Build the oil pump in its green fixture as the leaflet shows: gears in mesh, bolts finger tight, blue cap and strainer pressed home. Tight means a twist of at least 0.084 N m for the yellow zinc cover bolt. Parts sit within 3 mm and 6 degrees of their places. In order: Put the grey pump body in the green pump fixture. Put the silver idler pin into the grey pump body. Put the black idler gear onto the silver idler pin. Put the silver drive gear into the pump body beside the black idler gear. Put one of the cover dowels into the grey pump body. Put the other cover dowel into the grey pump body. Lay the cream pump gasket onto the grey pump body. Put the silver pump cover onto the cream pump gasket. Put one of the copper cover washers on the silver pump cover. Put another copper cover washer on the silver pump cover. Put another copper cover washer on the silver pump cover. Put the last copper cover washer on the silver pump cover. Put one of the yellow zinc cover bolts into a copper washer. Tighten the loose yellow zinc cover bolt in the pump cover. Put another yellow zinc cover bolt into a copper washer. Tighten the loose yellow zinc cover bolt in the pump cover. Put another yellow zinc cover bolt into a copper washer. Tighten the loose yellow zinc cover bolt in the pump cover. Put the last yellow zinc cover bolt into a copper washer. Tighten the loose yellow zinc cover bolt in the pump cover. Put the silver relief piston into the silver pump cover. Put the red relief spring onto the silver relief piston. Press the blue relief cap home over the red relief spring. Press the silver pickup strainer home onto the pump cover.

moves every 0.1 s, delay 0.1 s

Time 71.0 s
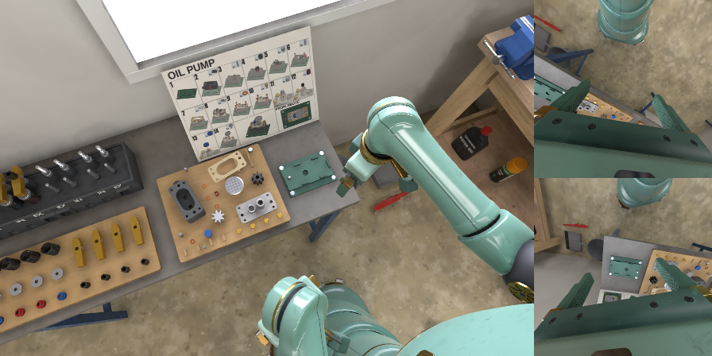C570 R547672312500600500429500430110e593621257 L506676243500600499429500429110e520622172

hold
Re508500507
R500499500e520500518
Re527498526
Re528495530
Re527492533
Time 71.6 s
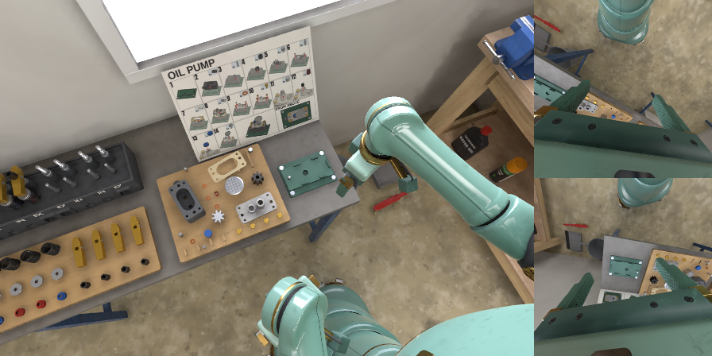C570 R547671312500600501429501430110e600621263 L506676243500600499429500429110e519622173

Re526489535
R500499500e523486536
Re520483537
Re516481536
Re513479535
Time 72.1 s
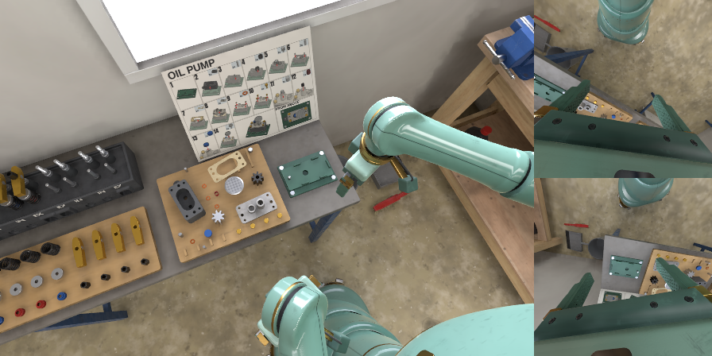C570 R547672312500600501429501430110e613615282 L506676243500600499429500429110e519622173

Re510477534
Re506476533
Re503475531
Re501475529
R501496501e501478523
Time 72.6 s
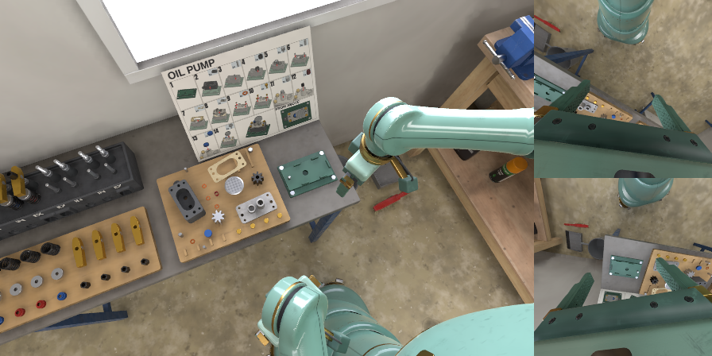C570 R547672312500600501429500430110e617600302 L506676243500600499429500429110e519622173

R503490502e504484514
R505485501
R506482501
R507480502
R508477503
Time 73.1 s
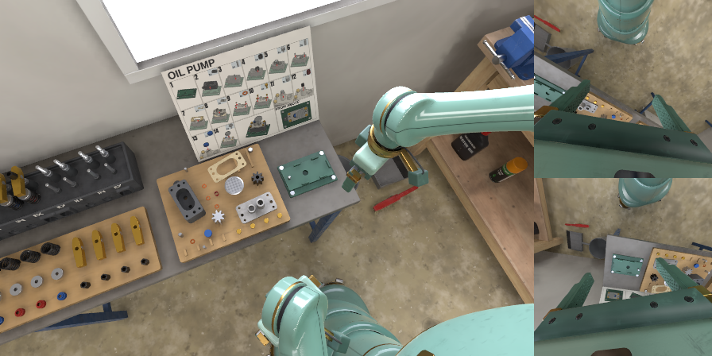C570 R549665313499600500429500430110e620594307 L506676243500600499429500429110e519622173

R509474504
R510471504
R512467504
R514463505
R515460505
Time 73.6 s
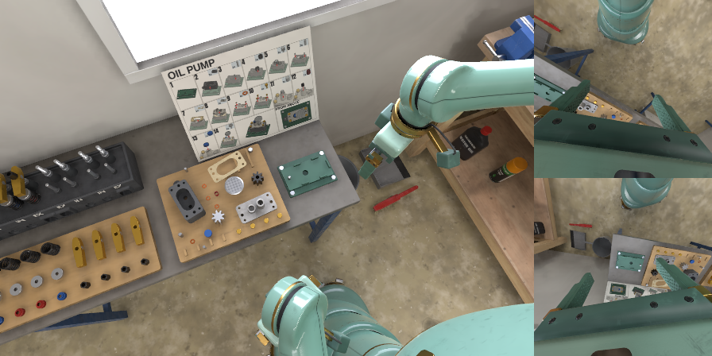C570 R555649315499600500429500430110e626586311 L506676243500600499429500429110e519622173

R515458505
R516455506
R517454506
R516455506
R516455506
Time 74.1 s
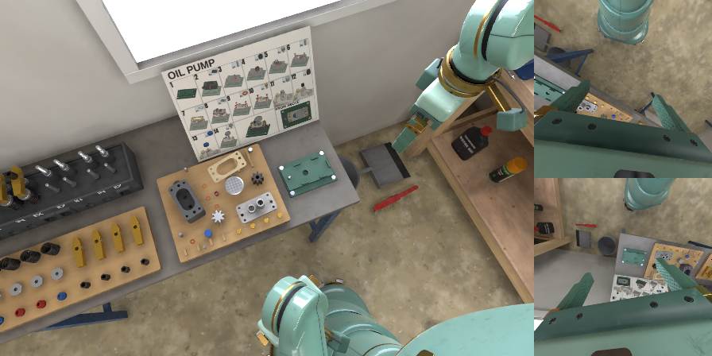C570 R563626319499600501429500430110e636570316 L506676243500600499429500429110e519622173

R516456506
R515458506
R514461505
R513464504
R511468504
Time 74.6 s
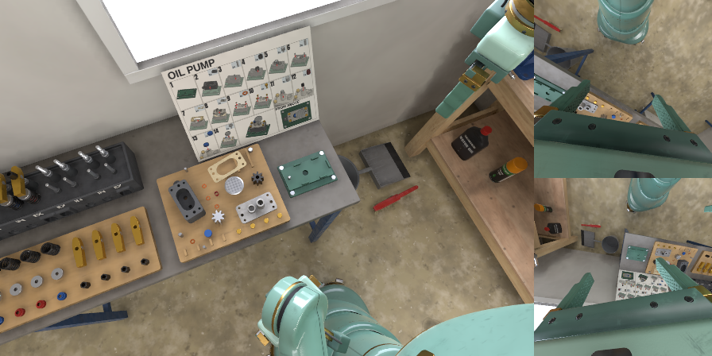C570 R571604322499600500429500430110e643556316 L506676243500600499429500429110e519622173

R510472504
R509476504
R508479503
R506482502
R506483502
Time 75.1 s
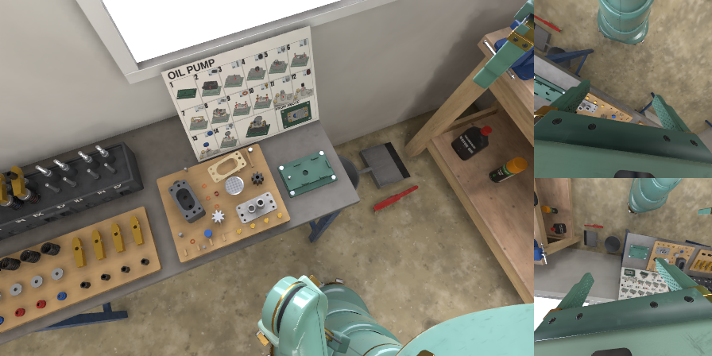C570 R576590324500600500429500430110e647549314 L506676243500600499429500429110e519622173

R505487502
hold
hold
hold
hold
L499498502500503500500
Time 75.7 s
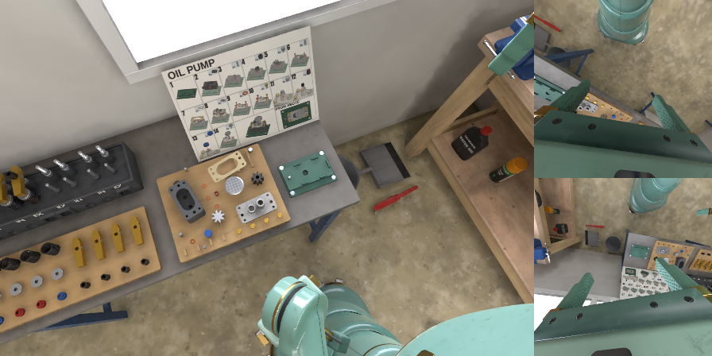C570 R578586325500600500429500430110e648547314 L506676243500600499429500429110e519622173

L496497505501508500500
L493495509502513501500
L490493512503518501500e479499506
L487491516503524501500e472497509
L484489517502529501500e468495511
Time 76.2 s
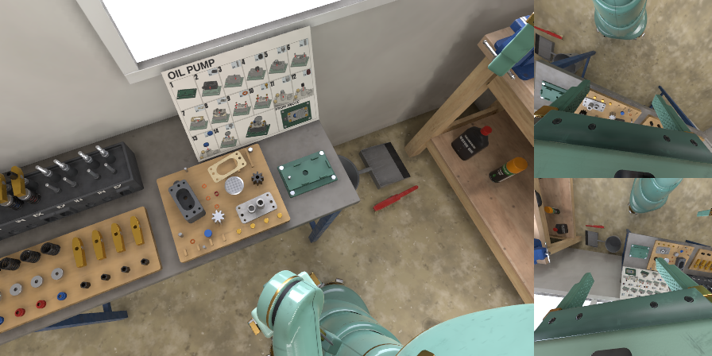C570 R578586325500600500429500430110e648548314 L503674247499600502417500444110e514621174

L480487518502533502500e463492513
L476485517501537503500e459489513
L471483516500540504500e455484514
L467482514499542504500e453479514
L462479511497544505500e451474513
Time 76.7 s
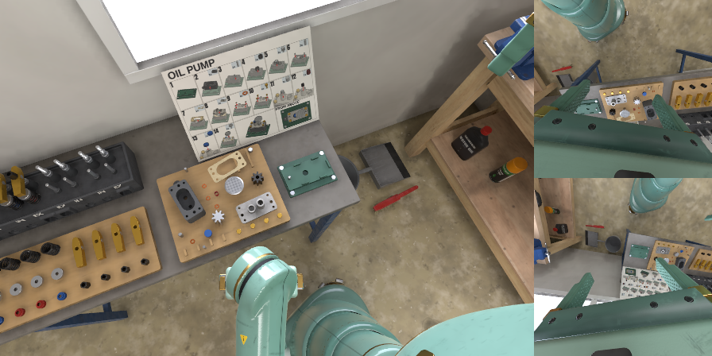C570 R578586325500600500429500430110e648548314 L492667256497600505400497504110e493616181

L457476507495545505500e450469512
L453473503494544504500e451464510
L449470499493542503500e453460507
L446466495492540502500e456456504
L445463491492539502500e459452501
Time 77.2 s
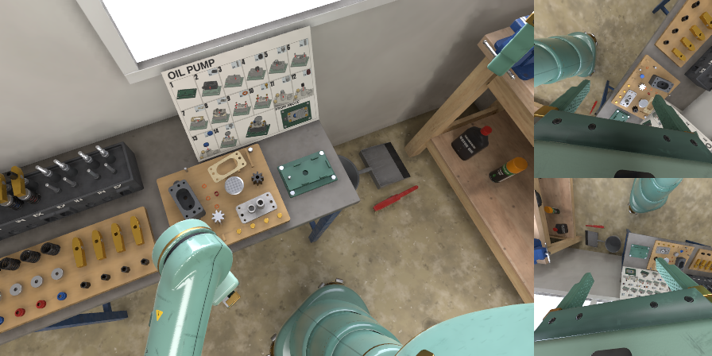C570 R578586325500600500429500430110e648548314 L468653259492600501436494577110e467599187

L446459489492536500500e464450497
L447456486492533499500e469450494
L449453483493531498500e472449490
L455454481495528497500e477452487
L459453480497525496500e482455485
